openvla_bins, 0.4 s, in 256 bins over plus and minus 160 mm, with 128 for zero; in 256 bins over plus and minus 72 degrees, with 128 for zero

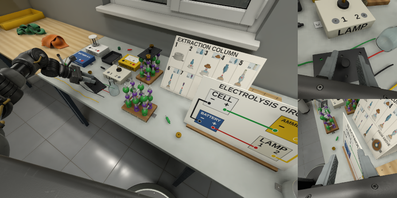R 400 -18 306, -56 1 83, 68 -56 47, 41. L -341 -120 804, 70 17 70, 42 70 -58, 38. Base. Head 13 50. Camera 593, 0 -64 -77

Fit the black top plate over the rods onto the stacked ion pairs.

128 128 128 128 128 128 95 128 137 139 128 128 128 87 128 128 128 128 128
